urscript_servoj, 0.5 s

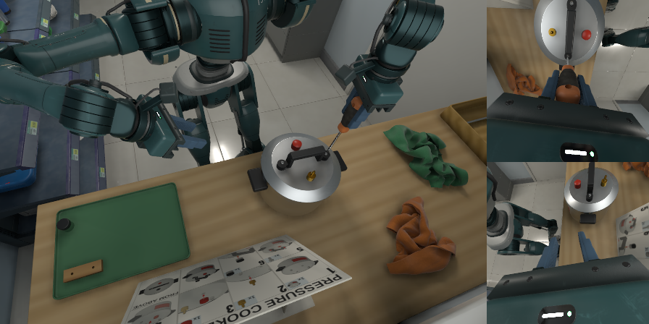R joints 112 81 -97 113 -43 79 -58, 366 -249 1128, -2 70 -71, 100 1 -1, 39. L joints 132 15 -124 78 -45 83 114, 493 79 1146, 0 0 -100, -92 40 0, 33. Torso joints 408. Base. Camera 677 -347 1552, -41 31 -86, 51 86 7
servoj([1.9601, 1.4220, -1.6865, 1.9650, -0.7482, 1.3796, -1.0097]) # right
rq_move(164) # right
servoj([2.3103, 0.2553, -2.1622, 1.3648, -0.7909, 1.4403, 1.9911]) # left
rq_move(179) # left
set_torso([0.408])
set_base([0.000, 0.000, 0.0000])

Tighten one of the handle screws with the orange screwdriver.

servoj([1.9597, 1.4200, -1.6869, 1.9634, -0.7483, 1.3792, -1.0096]) # right
servoj([2.2647, 0.2779, -2.1093, 1.3831, -0.8539, 1.4482, 1.7271]) # left
rq_move(254) # left
